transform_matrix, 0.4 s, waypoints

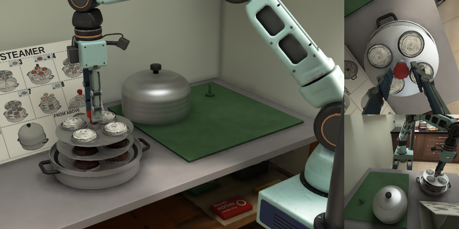R 514 332 170, 0 0 -100, -98 21 0, 44. Base. Camera -507 824 636, 75 -54 -40, -58 -81 0
matrix: -0.214 -0.977 -0.002 0.514 -0.977 0.214 0.002 0.332 -0.001 0.003 -1.000 0.170; gripper: 0.044
base: 0.000 0.000 0.000

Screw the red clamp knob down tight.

matrix: 0.605 -0.796 -0.003 0.513 -0.796 -0.605 0.004 0.332 -0.005 0.000 -1.000 0.170
